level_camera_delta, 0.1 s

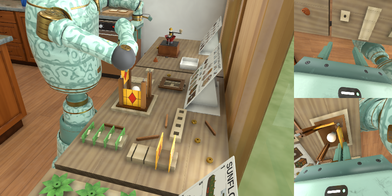R -101 466 1073, -1 100 0, -97 -1 26, 3. L -53 427 1501, 2 100 1, -34 1 -94, 64. Base. Camera 1468, 1 51 86, 100 -3 0

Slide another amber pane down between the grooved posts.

R500539499500500500497 L500500500 B500500500
